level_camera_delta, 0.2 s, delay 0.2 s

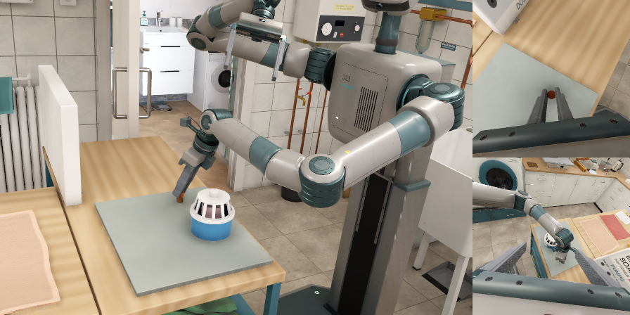R 68 295 1317, -13 73 -67, -99 -14 4, 128. L -106 654 1240, -36 92 16, 41 0 91, 20. Camera 703, 4 39 92, 100 -9 0

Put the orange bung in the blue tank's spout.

R500500500500500500500 L520463481500529500480
